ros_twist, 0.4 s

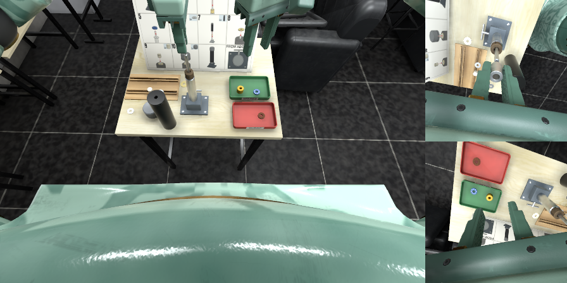R 471 -99 1043, 0 0 -100, -47 88 0, 37. L 486 70 1037, 0 0 -100, -100 2 0, 17. Base. Head 0 69. Camera 133 -1 1320, 36 0 -93, 0 -100 0

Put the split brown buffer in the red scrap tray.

right_twist: {linear: {x: 0.017, y: 0.191, z: 0.006}, angular: {x: 0.00, y: 0.00, z: 0.00}}
right_gripper: {position: 0.037}
left_twist: {linear: {x: -0.005, y: 0.186, z: 0.023}, angular: {x: 0.00, y: 0.00, z: 0.00}}
left_gripper: {position: 0.012}
cmd_vel: {linear: {x: 0.000, y: 0.000}, angular: {z: 0.000}}
head: {pan: 0.00, tilt: 0.00}
